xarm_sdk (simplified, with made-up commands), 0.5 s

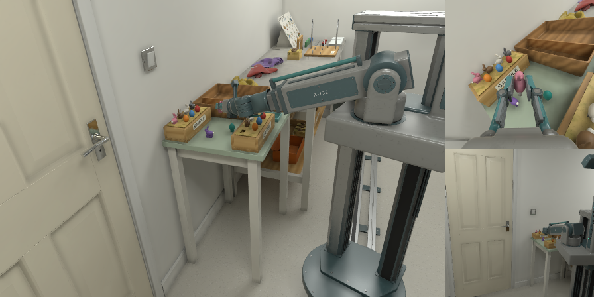R 94 -629 149, -38 -87 -32, -85 46 -25, 22. Base. Camera 1067 265 680, -64 -59 -49, -65 76 -7
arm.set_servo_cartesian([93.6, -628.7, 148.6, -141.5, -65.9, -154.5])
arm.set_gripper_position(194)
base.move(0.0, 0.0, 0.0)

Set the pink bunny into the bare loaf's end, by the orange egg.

arm.set_servo_cartesian([112.7, -563.2, 139.4, -156.9, -55.3, -163.1])
arm.set_gripper_position(0)
